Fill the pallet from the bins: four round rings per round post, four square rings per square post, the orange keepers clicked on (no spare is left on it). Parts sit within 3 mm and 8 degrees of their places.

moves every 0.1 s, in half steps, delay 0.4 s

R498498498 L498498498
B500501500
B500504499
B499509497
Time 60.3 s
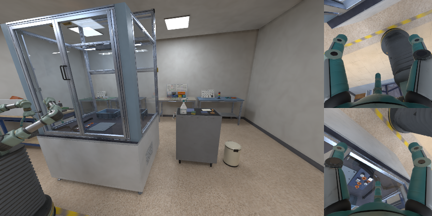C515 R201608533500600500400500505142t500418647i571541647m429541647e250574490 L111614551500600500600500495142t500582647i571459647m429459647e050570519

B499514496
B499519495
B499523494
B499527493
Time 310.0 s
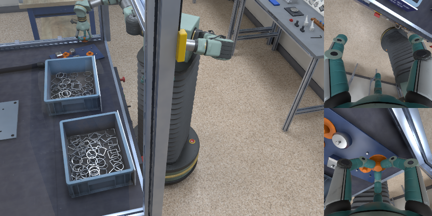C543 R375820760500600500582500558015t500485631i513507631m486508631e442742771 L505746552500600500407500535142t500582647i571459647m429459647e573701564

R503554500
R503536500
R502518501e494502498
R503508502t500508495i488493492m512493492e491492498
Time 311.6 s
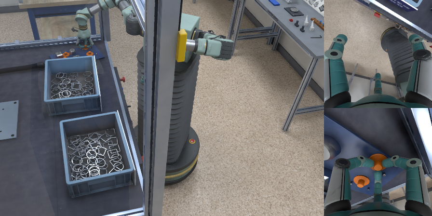C543 R375834760500600500582500558022t500481632i517510632m483510632e438744770 L505747552500600500406500535142t500582647i571459647m429459647e573701564

R503470502
hold
R502496501
hold
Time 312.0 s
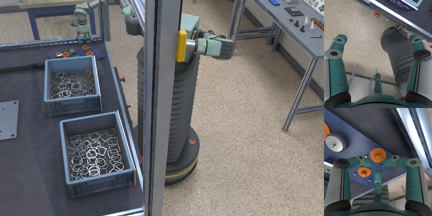C543 R375823760500600500582500558025t500480632i518510633m483510632e439736770 L505747552500600500406500535142t500582647i571459647m429459647e573701564

hold
hold
hold
R501490478499496502500t500492500i507504500m493504500e498500499
R500482450499492502500t500486503i514508505m486508505e492498497
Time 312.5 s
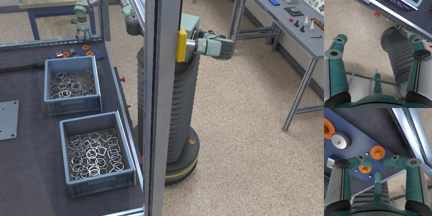C543 R375821760500600500582500558025t500480633i518510633m482510633e439735770 L505746552500600500406500535142t500582647i571459647m429459647e573701564

R499470416500486500500t500486504e477488490
R495462394500482500500t500492503
R495458381500480500500
R495458378500478500500
R495458378500478500500e445480470
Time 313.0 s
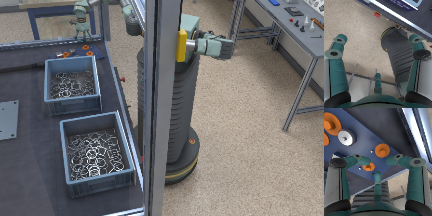C543 R374817749500600500578500563052t500466636i530517637m470517637e438734770 L505746552500600500406500535142t500582647i571459647m429459647e573702564

R496458379498478499500e440488467
R496460379498478499500e435494463
R495462378498478499500e427494454
R494468375500480500500e422498448
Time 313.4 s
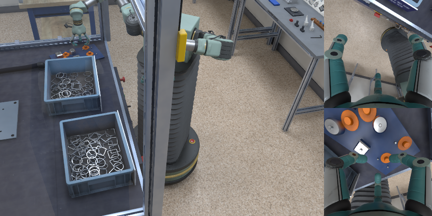C543 R373811729500600501570500572056t500465637i531518638m469518638e429729765 L505747552500600500406500535142t500582647i571459647m429459647e573702564

R496476374499480502500e421504442
R496482374499480502500e418512435
R496490374498478499500e416516426
R496494374498478499500e414522415
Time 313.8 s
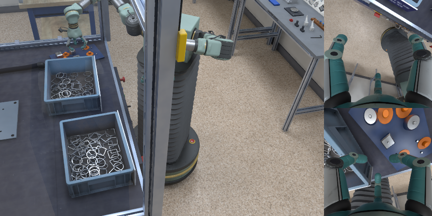C543 R372804706500600501559499581056t500465637i531518638m469518638e416728757 L505746552500600500406500535142t500582647i571459647m429459647e573702564

R494496372500478500500e416528406
R494494372499480502500e423534403
R494492372499480502500e427540394
R496492374499480502500
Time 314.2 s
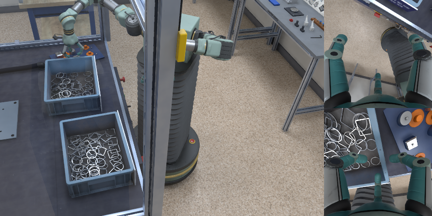C543 R370802682500600500547500588056t500465637i531518638m469518638e401730744 L505747552500600500406500535142t500582647i571459647m429459647e573702564

R498492378500478500500
R499492396500482500500
R499494419500486500500
R499496454
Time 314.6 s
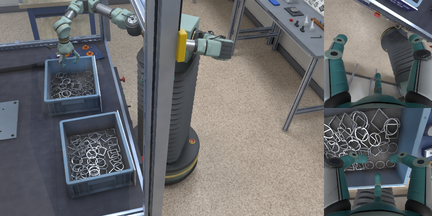C543 R368801655500600500534500594056t500465637i531518638m469518638e387737726 L505746552500600500406500535142t500582647i571459647m429459647e573701564

hold
hold
hold
hold
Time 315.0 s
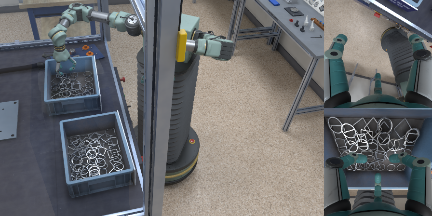C543 R368801641500600501526499597056t500465637i531518638m469518638e381743710 L505747552500600500407500535142t500582647i571459647m429459647e573701564

hold
hold
hold
hold
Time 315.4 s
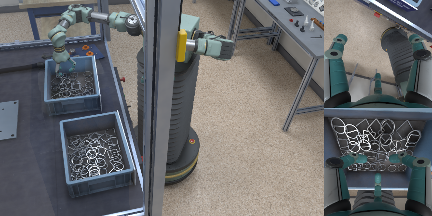C543 R367801641500600500526500597056t500465637i531518638m469518638e381743710 L505746552500600500406500535142t500582647i571459647m429459647e573701564

hold
hold
R503496502
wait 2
R516504505500514500500
R531514509499528502500
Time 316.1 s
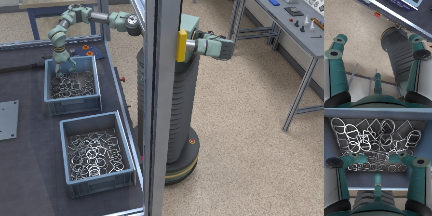C543 R367801641500600500526500597056t500465637i531518638m469518638e381743710 L505746552500600500406500535142t500582647i571459647m429459647e573701564

R543522513499538502500
R546524512499542502500
R549524512498544499500
R547524511498546499500
R546524512500546500500
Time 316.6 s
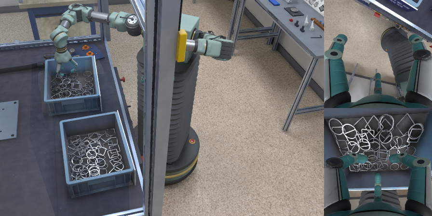C543 R371803642499600500540500592056t500465637i531518638m469518638e381743712 L505747552500600500406500535142t500582647i571459647m429459647e573701564

R546524512500546500500
R546524512500544500500
R546524512500544500500
R544524511500546500500
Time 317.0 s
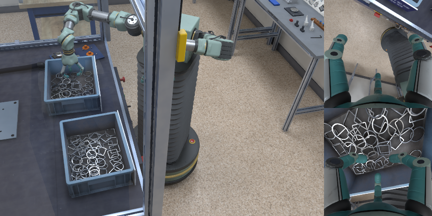C543 R381809644499600500567501574056t500465637i531518638m469518638e382742714 L505746552500600500406500535142t500582647i571459647m429459647e573701564

R543524510500546500500
R538524509500544500500
R531524509500538500500
R527532508500526500500
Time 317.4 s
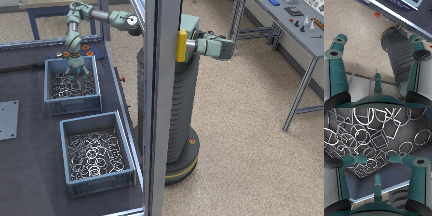C543 R388814646499600500584501555056t500465637i531518638m469518638e382742715 L505746552500600500406500535142t500582647i571459647m429459647e573701564

R522538507
R515528504
R509512502
hold
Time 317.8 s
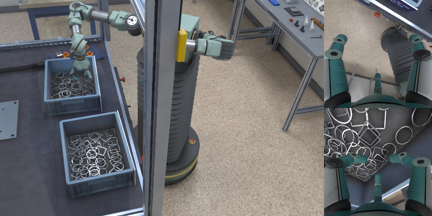C543 R394820648499600500595501532056t500465637i531518638m469518638e382743715 L505746552500600500406500535142t500582647i571459647m429459647e573701564

hold
hold
hold
hold
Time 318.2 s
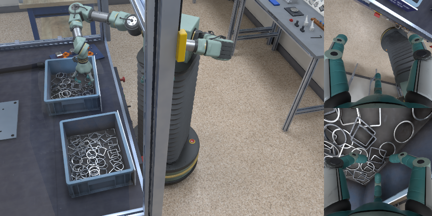C543 R396823648499600500595501531056t500465637i531518638m469518638e382744714 L505746552500600500407500535142t500582647i571459647m429459647e573701564

hold
hold
hold
R500498500
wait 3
R503518502
R503538502
R502548501499500502500
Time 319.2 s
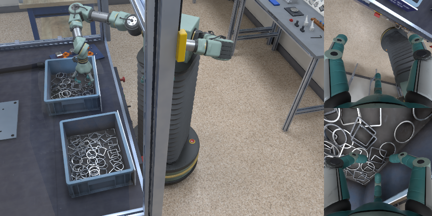C543 R395823648499600500595501531056t500465637i531518638m469518638e382744713 L505746552500600500406500535142t500582647i571459647m429459647e573701564

R502542501
R502532501
R502522501
R502512501
R503508502
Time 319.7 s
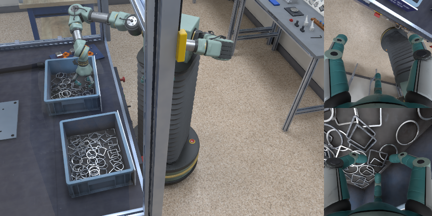C543 R395831648499600500595501531056t500465637i531518638m469518638e381746711 L505746552500600500406500535142t500582647i571459647m429459647e573701564

hold
Rt500502499i497498495m504498495
Rt500512496i490494495m501500500
Rt500509497i498499499
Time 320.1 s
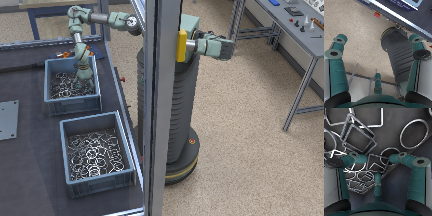C543 R395835648499600500595501531056t500465637i531518638m469518638e381747711 L505746552500600500407500535142t500582647i571459647m429459647e573701564

Rt500503498i496498501m505497500
Ri496496500m508495498
R502498501i494496499m509495497
R502496501t500502498
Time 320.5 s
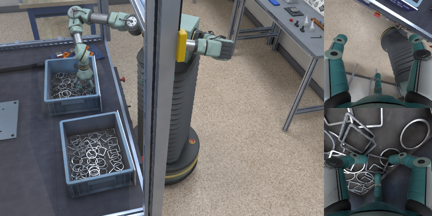C543 R395835648499600500595501531050t500469636i528517635m469517636e381747711 L505746552500600500406500535142t500582647i571459647m429459647e573701564

Rt500504498i492496498m509497497
R502494501i491496497m510497496
R502490501t500504498i494496497m506497497
R502480501t500508496i493495493m507495493
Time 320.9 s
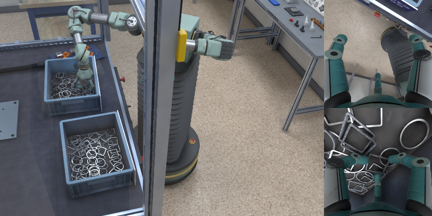C543 R395835648499600500595501531050t500468635i529517636m470516637e381747711 L505746552500600500406500535142t500582647i571459647m429459647e573701564

R502466504t500508496i493496494m506496494
R501470506t500502501i500500501m499500501
R502482504
R503494502
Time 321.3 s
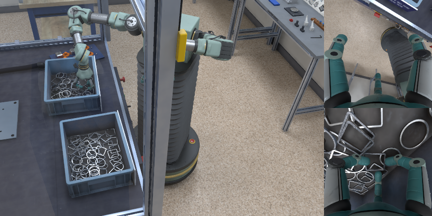C543 R395834648499600500595501531034t500473632i521512633m480512633e381747711 L505747552500600500407500535142t500582647i571459647m429459647e573701564

Ri502501501
Rt500498500i502501500m498501500
R503488500t500491502i509505502m491505502
R504476501t500487505i511507505m489507505
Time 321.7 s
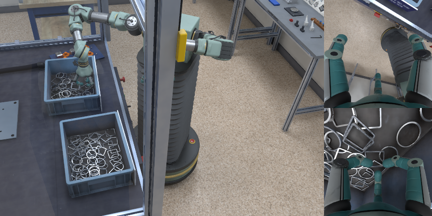C543 R395830648499600500595501531029t500477632i519511632m481511632e381745712 L505746552500600500406500535142t500582647i571459647m429459647e573701564

R504466501i510506505
R504462501
R504462498
R504464498
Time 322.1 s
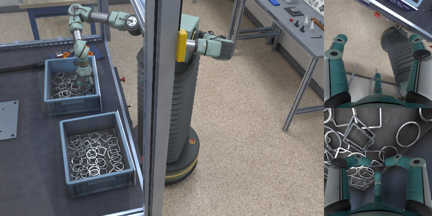C543 R395828648499600500595501531050t500467636i528516636m472516636e382745713 L505747552500600500407500535142t500582647i571459647m429459647e573701564

R503472500
hold
hold
hold
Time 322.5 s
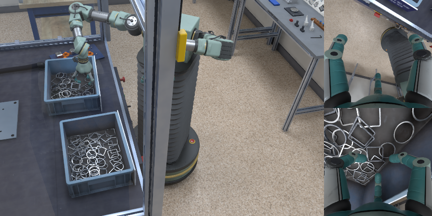C543 R395822648498600500595502531057t500464637i531518638m469518637e382743714 L505746552500600500406500535142t500582647i571459647m429459647e573701564

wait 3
R497504500497512498500
R492510501494526495500
R488516503491536496500
R488522503491536496500
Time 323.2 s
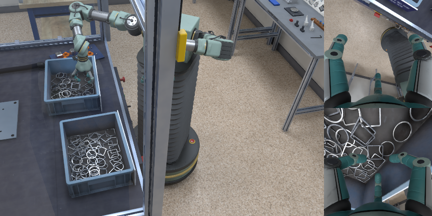C543 R395820648499600500595501531057t500464637i532518638m469518637e382743715 L505746552500600500406500535142t500582647i571459647m429459647e573701564

R490532500494526498500
R494542498497514498500
R500544497
R501540498
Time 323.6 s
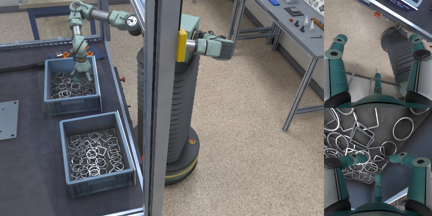C543 R393823648501600495599500513057t500464637i532518638m469518637e383741717 L505746552500600500406500535142t500582647i571459647m429459647e573701564

R501530498
R503522500
R504514501
R502508501
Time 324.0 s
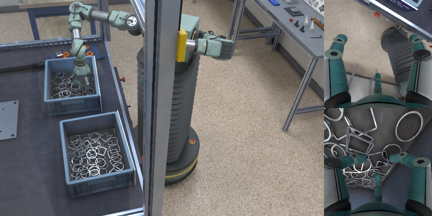C543 R392832647502600494600498507057t500464637i532518638m469518637e382744715 L505747552500600500406500535142t500582647i571459647m429459647e573701564

R502504501t500500501m499500501
Rt500502499i496498495m503498496
Rt500512496i490494495m510494496
Rt500511496i494496498m506496498
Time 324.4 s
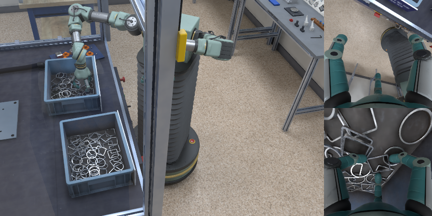C543 R392835647502600494600499507056t500464637i532518638m469518637e382745713 L505746552500600500407500535142t500582647i571459647m429459647e573701564

Rt500502500i496497500m505497499
Rt500508497i488492495m513491494
Rt500515493i479487489m521486488
Rt500518492i478487488m522485487
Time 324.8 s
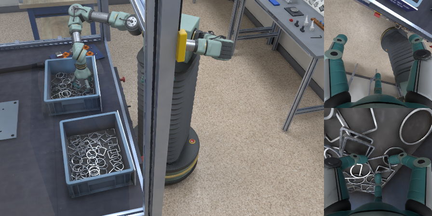C543 R392835647502600494600499507052t500467636i530518636m471519636e382745713 L505747552500600500406500535142t500582647i571459647m429459647e573701564

Ri479487489
R500498503
R500496503i481488487m520489486
R502492501t500511494i489493493m511495495
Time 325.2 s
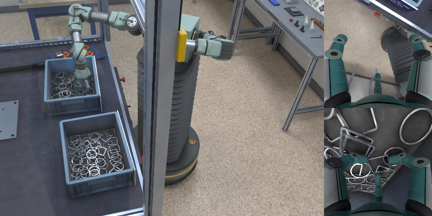C543 R392835647502600494600499507052t500466637i529517635m471518636e382745713 L505746552500600500406500535142t500582647i571459647m429459647e573701564

R504490501t500493504i511506508m489507509
Ri513508509
hold
R502496501i506504503
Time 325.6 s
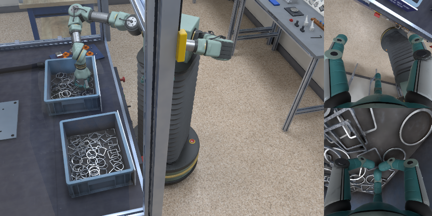C543 R392835647502600494600498507005t500485628i507504623m493504622e382745713 L505747552500600500407500535142t500582647i571459647m429459647e573701564

Rt500500501i501501501
R502488501t500492500i507504501m492505501
R503476502t500488504i512507505m488507505
R502464504t500489504m489506505
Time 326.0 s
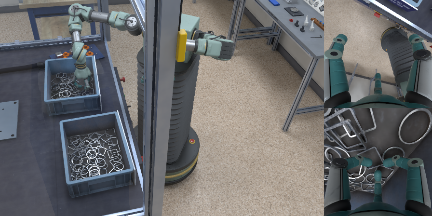C543 R392835647502600494600499507030t500476633i520511632m481511632e382745713 L505746552500600500406500535142t500582647i571459647m429459647e573701564

R502460504t500494504i507504504
R502458504
R502458504
R502460504
